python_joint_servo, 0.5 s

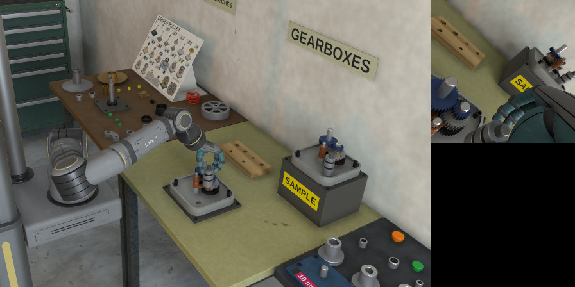R joints 111 79 110 123 -87 66 28, 408 -205 150, 1 -1 -100, 98 -18 1, 23, tips 12 20 105, 21 55 106, 5 56 105. Torso joints 538. Base. Camera -259 -1198 947, 49 71 -51, 84 -54 6
arm.servo_j([1.935, 1.375, 1.912, 2.142, -1.514, 1.159, 0.487])
arm.gripper.move(0.023)
arm.move_thumb(0.012, 0.020, 0.105)
arm.move_index(0.021, 0.055, 0.106)
arm.move_middle(0.005, 0.056, 0.105)
torso.move(0.538)
base.move(0.000, 0.000, 0.000)

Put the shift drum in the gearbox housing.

arm.servo_j([2.041, 1.421, 1.897, 2.263, -1.535, 1.141, 0.492])
arm.gripper.move(0.008)
arm.move_thumb(0.013, 0.033, 0.101)
arm.move_index(0.019, 0.048, 0.104)
arm.move_middle(0.005, 0.051, 0.103)
